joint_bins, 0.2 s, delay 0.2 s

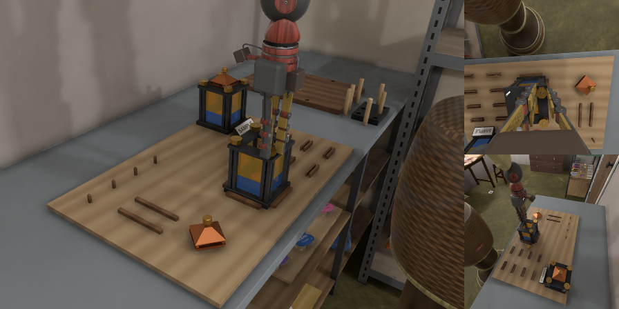R joints -38 7 39 106 0 28 -150, 390 277 157, 0 0 -100, -13 99 0, 23. Torso joints 321. Camera -21 871 546, 56 -66 -50, -74 -67 5

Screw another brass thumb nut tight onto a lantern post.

128 128 128 128 129 128 167 31 128
